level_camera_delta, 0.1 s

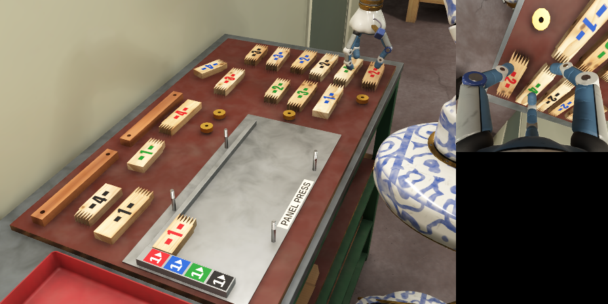R 342 629 1293, -3 100 0, -91 -3 41, 68, tips 0 -42 147, 36 21 146, -36 21 146. Base. Camera 722, -2 58 81, 100 3 0

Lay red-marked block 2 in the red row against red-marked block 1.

R536501546500500497499t500500499i500501500m500501500 B500500500
